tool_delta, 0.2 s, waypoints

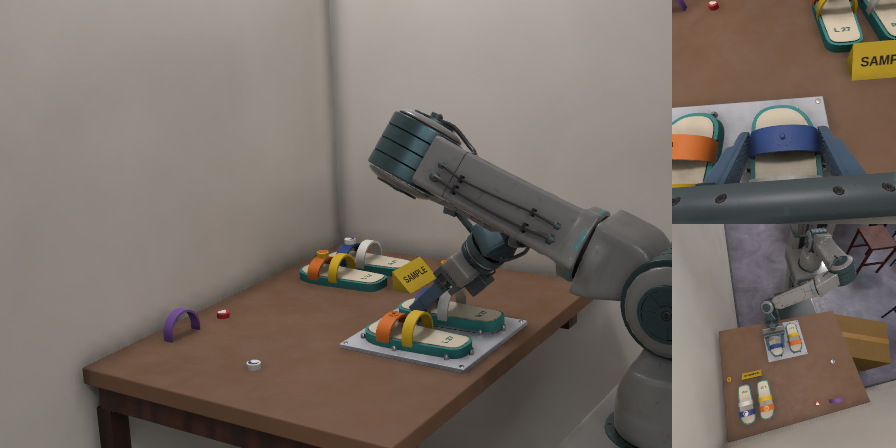R 126 627 1730, -60 70 39, 55 0 84, 70. Base. Camera 665, -1 27 96, 100 5 0

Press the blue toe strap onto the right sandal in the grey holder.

R498500502500500500490 B500500500
